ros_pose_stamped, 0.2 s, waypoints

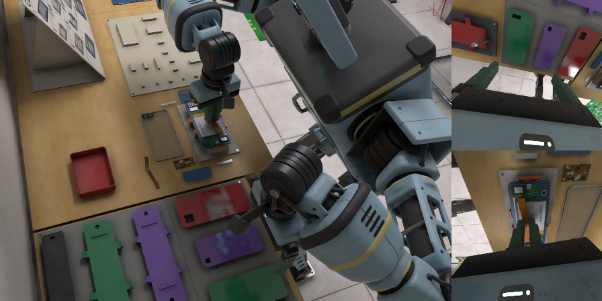R 351 -64 55, 1 0 -100, 98 19 1, 11. L 392 327 152, 0 0 -100, 0 -100 0, 110. Base. Camera 654 612 867, -29 -55 -79, -93 35 9
right_pose: {position: {x: 0.3511, y: -0.0638, z: 0.0548}, orientation: {x: 0.638, y: 0.770, z: 0.002, w: 0.002}}
right_gripper: {position: 0.0111}
left_pose: {position: {x: 0.3915, y: 0.3268, z: 0.1517}, orientation: {x: 1.000, y: 0.000, z: -0.001, w: 0.000}}
left_gripper: {position: 0.1100}
base: {forward: 0.0000, left: 0.0000, turn_left: 0.000}

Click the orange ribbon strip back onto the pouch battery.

right_pose: {position: {x: 0.3508, y: -0.0638, z: 0.0531}, orientation: {x: 0.638, y: 0.770, z: 0.001, w: 0.001}}
right_gripper: {position: 0.0091}
left_pose: {position: {x: 0.3915, y: 0.3268, z: 0.1521}, orientation: {x: 1.000, y: 0.000, z: 0.000, w: 0.000}}
base: {forward: 0.0001, left: 0.0000, turn_left: 0.000}
